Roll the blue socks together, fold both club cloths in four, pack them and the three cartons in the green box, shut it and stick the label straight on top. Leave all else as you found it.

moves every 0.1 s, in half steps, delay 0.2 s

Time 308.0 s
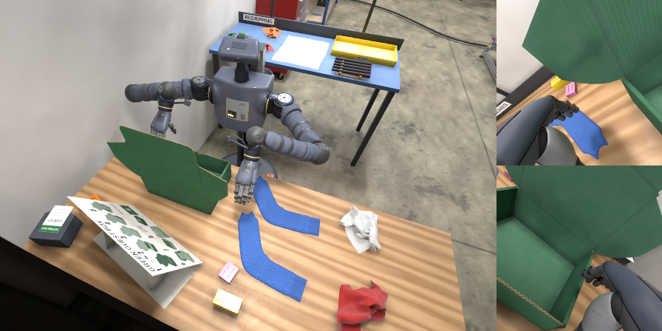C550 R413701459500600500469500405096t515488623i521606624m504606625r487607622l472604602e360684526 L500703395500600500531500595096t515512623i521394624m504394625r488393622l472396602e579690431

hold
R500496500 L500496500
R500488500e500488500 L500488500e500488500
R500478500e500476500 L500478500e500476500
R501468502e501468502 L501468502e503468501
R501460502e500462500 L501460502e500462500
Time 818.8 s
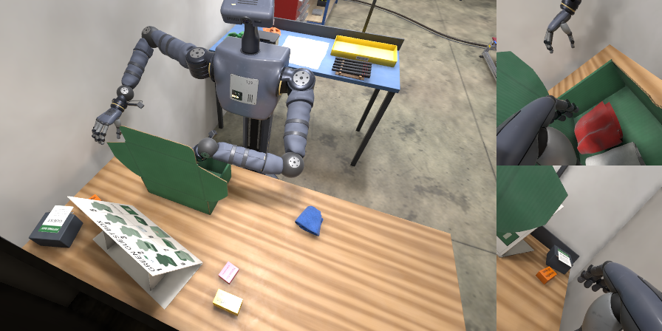C550 R348699458481589459471455415079t515500624i521594626m504593625r487595622l472595607e387631565 L441705421490599502596510472096t515512623i521394624m504394625r487394622l472396603e544673401

R497492490511482503500e492490488 L585474477
R498492492510482505500 L586482474501502497500
R498492492510484505500 L588484474501504497500
R498494492509486503500 L588484474
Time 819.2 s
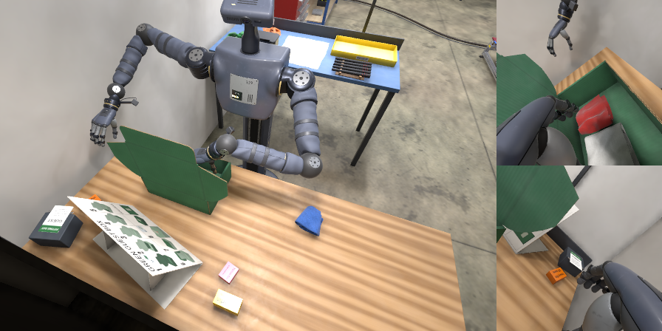C550 R347698455486593466486464408074t515502624i521592626m504592625r487593621l472594608e383627559 L462697415490599503595510472096t515512623i521394624m504394625r487393622l472396602e565671399

R499494490509484503500 L586486472499502498500
R499492490510484505500 L586486472499504498500
R499494492510484505500 L586486472
R499494492508484506500 L587490470501504497500
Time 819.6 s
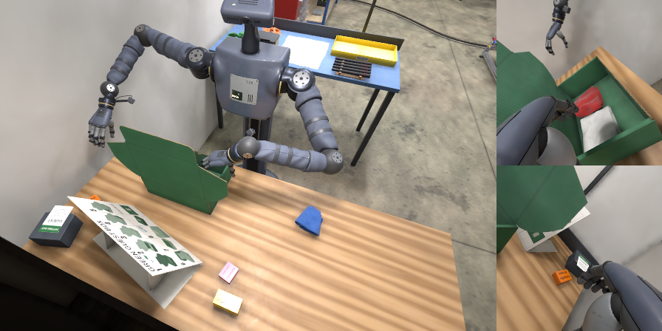C550 R347696453487595472498471404075t515502624i521592626m504592625r487593621l472594608e381626556 L481694409491600502595509470096t515512623i521394624m504394625r487393622l472396602e584667402

R499494490508484506500 L586494468501506496500
R497496490508484506500 L584496469499506496500
R499496490508482506500 L584498469499506498500
R499494492507484508500 L586498466501506497500
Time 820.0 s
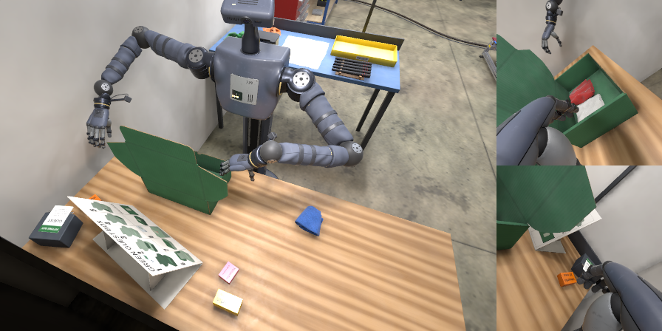C550 R346695451486596476512478403075t515502624i521592626m504592625r487593621l472594608e379628553 L500692403492600502594508466096t515512623i521394624m504394625r487393622l472396602e600662409

R501494491507484508500 L586498466501506497500
R499496490508484506500 L586498466499506498500
R499496490508484506500 L586500468499506496500
R499496490507482508500 L584498469499506496500
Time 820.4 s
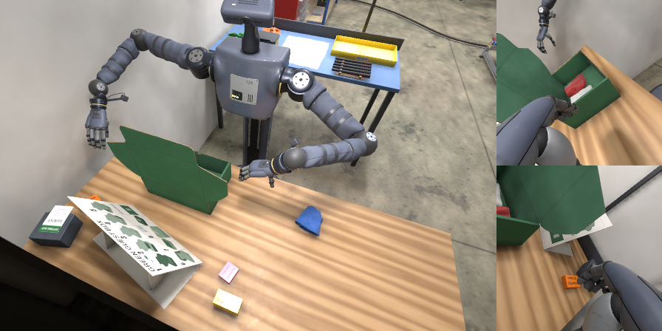C550 R346694450483596480524484404075t515502624i521592626m504592625r487593621l472594608e378629551 L517691396493600503592507462096t515512623i521394624m504394625r487393622l472396602e610658415

R499494490506484506500 L584498467499506498500
R499494490506484506500 L586500468499506498500
R499496492505484509500 L587502470499506496500
R499496490505484509500 L587504470498506494500
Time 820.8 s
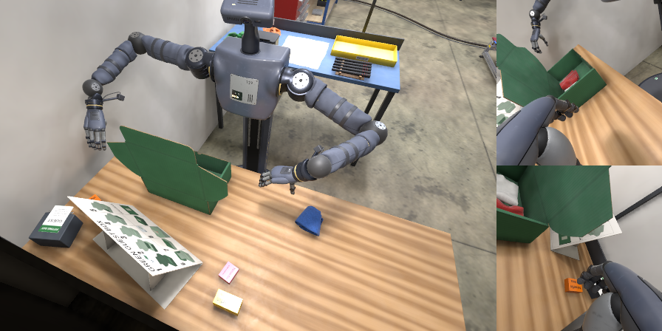C550 R346693447480597483538491408075t515502624i521592626m504592625r487593621l472594608e375632546 L538691388495600502590506458096t515512623i521394624m504394625r487393622l472396602e621651424

R499498490504484507500 L584504469498508494500
R499498490504484507500 L584504469498508494500
R499496490502484508500 L583504471498506494500
R499496492502488506500 L568502476499504496500
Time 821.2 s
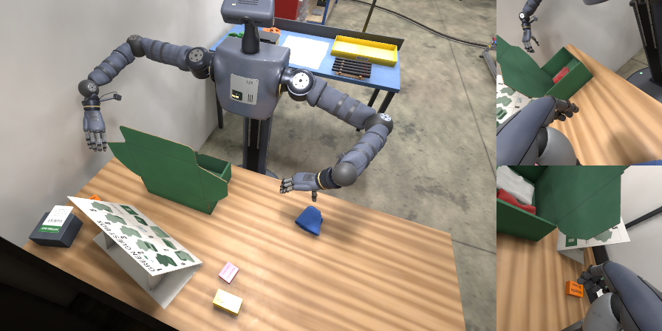C550 R345693445477596483550497413075t515502624i521592626m504592625r487593621l472594608e374633543 L558692381498600501588502452096t515512623i521394624m504394625r487393622l472396602e625647429

R501498496502492506500 L548502485499504498500
L523502493
R500500500500498500500 L506500498
hold
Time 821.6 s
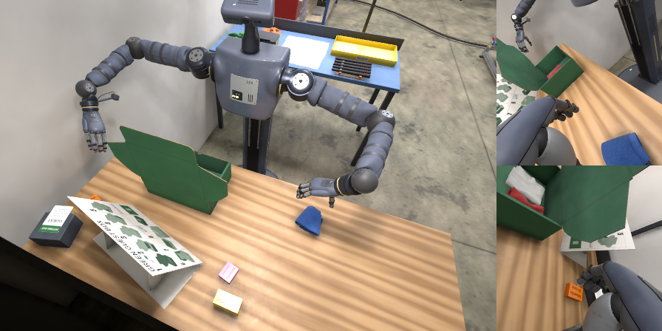C550 R345692444474595483555500417075t515502624i521592626m504592625r487593621l472594608e373634542 L569692378499600500587501450096t515512623i521394624m504394625r487393622l472396602e626645430

hold
L500500500
hold
hold
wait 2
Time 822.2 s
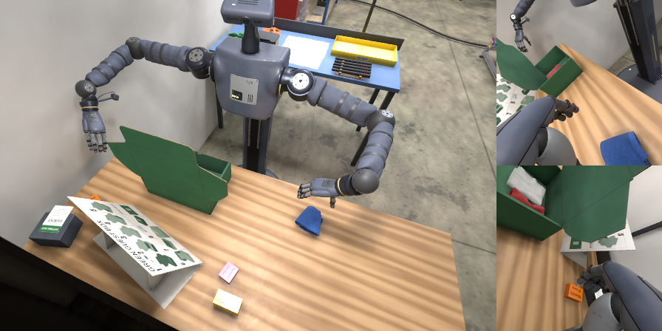C550 R345692444474595483556500417075t515502624i521592626m504592625r487593621l472594608e373634541 L569692377500600500587500450096t515512623i521394624m504394625r487393622l472396602e626645430

R500500500
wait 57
R500502500 L500502500
R500512500e499512498 L500512500e499508498
R500528500e499528498 L500528500e499524498
R500542500e499538498 L500540500e500538500
R500550500e499540498 L500550500e500542500
R500546500e499540498 L500546500e499540498
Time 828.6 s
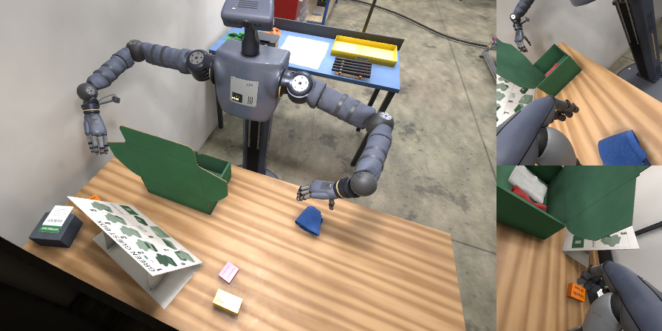C550 R345698444474595483556500417075t515502624i521592626m504592625r487593621l472594608e373639541 L569698377500600500587500450096t515512623i521394624m504394625r487393622l472396602e626650430

R500542500e500540500 L500542500e499540498
R500538500e500540500 L500538500e500540500
R500538500e500540500 L500540500e500540500
R500540500e500540500 L500540500e500540500
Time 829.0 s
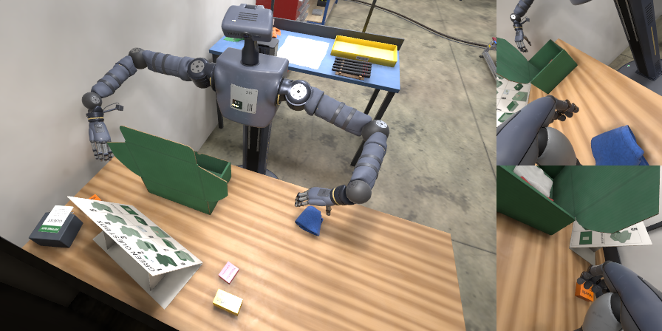C550 R345707444474595483556500417075t515502624i521592626m504592625r487593621l472594608e373646541 L569707377500600500587500450096t515512623i521394624m504394625r487393622l472396602e626657430

R500538500e500540500 L500538500e500540500
R500538500e500540500 L501538502e500540500
R500534500e500540500 L501534502e500538500
R501522502e501534502 L500522500e499532498
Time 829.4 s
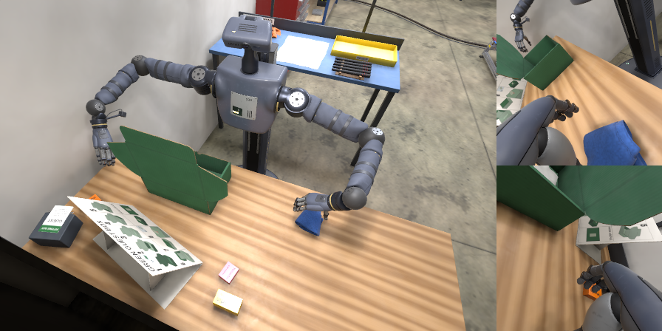C550 R345717444474595483556500417075t515502624i521592626m504592625r487593621l472594608e373657541 L569717377500600500587500450096t515512623i521394624m504394625r487393622l472396602e626668430

hold
R500500500
hold
hold
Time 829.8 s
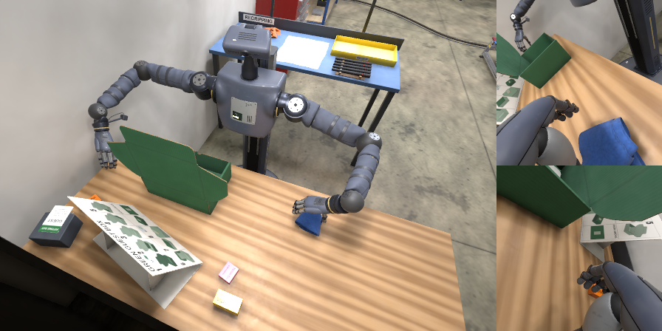C550 R345719444474595483556500417075t515502624i521592626m504592625r487593621l472594608e373662541 L569720377500600500587500450096t515512623i521394624m504394625r487393622l472396602e626673430

hold
hold
hold
hold
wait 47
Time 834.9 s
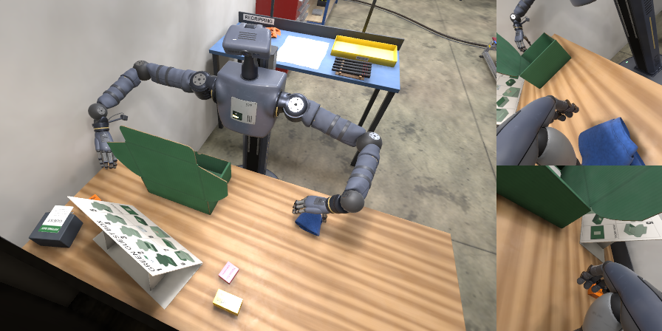C550 R345720444474595483556500417075t515502624i521592626m504592625r487593621l472594608e373662541 L569720377500600500587500450096t515512623i521394624m504394625r487393622l472396602e626672430

R498502488500498500500 L502500499
R494502475500496500500 L503502501
R492504461501494502500 L503504501
R490506451501492502500 L503504501
R489506445499490503500 L504504501502500499500
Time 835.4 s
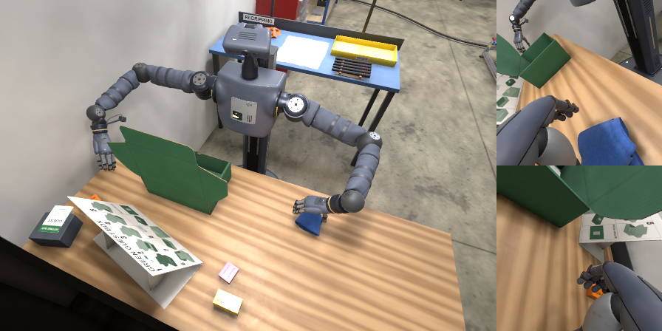C550 R344720439474595482558500419075t515502624i521592626m504592625r487593621l472594608e371664536 L569720378500600500587500450096t515512623i521394624m504394625r487393622l472396602e626672430

R486506444499490503500 L504504501
R487506445501492502500 L504504501
R489506445499492503500 L504504501
R489506445499490503500 L503504501
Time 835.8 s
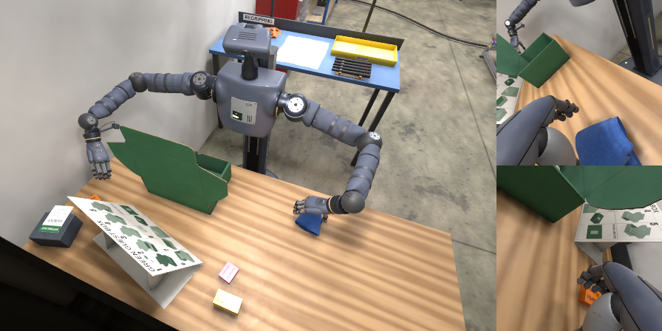C550 R341722426475595480564501423075t515502624i521592626m504592625r487593621l472594608e369670523 L570721378500600501587501450096t515512623i521394624m504394625r487393622l472396602e626672430

R489506447499490504500 L503504503
R489508447499492503500 L503508503
R489510447499492503500 L504510501
R489514447499492503500 L503514501
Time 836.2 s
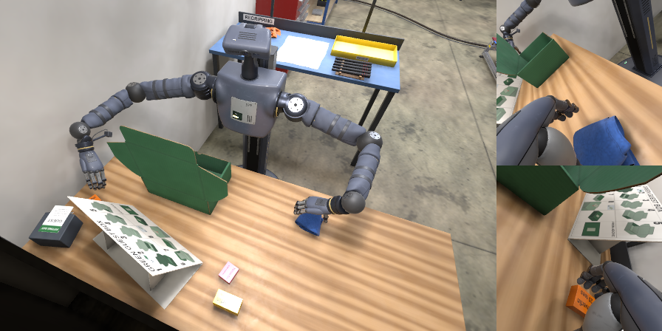C550 R339723414475594478569501428075t515502624i521592626m504592625r487593621l472594608e369675509 L571722378500600501587501450096t515512623i521394624m504394625r487393622l472396602e626672431

R491516446499492503500 L503516501
R491518446499492503500 L503520501
R491522452499492503500 L503524501
R493532466 L501536502501500502500
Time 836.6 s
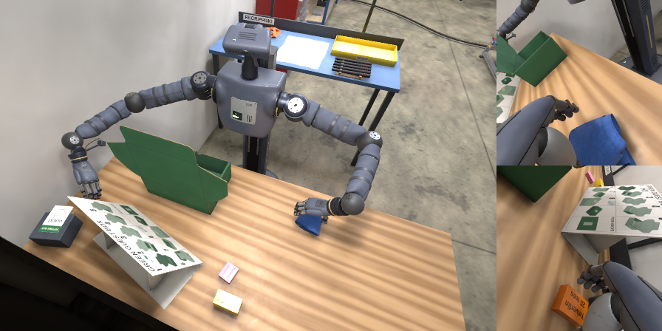C550 R337727402475594475574502432075t515502624i521592626m504592625r487593621l472594608e372678492 L572726378500600501587501450096t515512623i521394624m504394625r487393622l472396602e627672431

R496542482500498500500 L501548502
R497538490 L501544502
R499528496 L500530500
R499514498 L500514500
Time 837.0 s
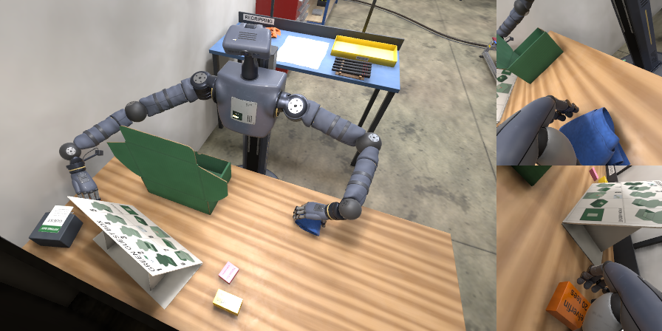C550 R335735397476594474575501434075t515502624i521592626m504592625r487593621l472594608e376681482 L572735379499600501587501450096t515512623i521394624m504394625r487393622l472396602e626674431

hold
L501500502
hold
L500500500
